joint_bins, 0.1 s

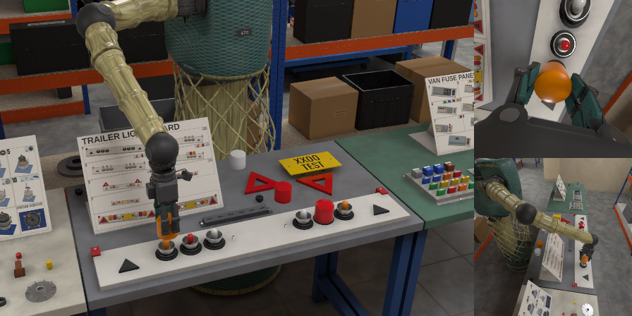R joints 101 46 46 70 -68 -60 -74, 867 -497 123, 0 1 -100, 100 -1 0, 56. Torso joints 813. Base. Camera 2150 -791 1058, -81 32 -49, 36 93 1

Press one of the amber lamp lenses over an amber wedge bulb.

127 128 128 125 129 128 126 102 128 128 128 128
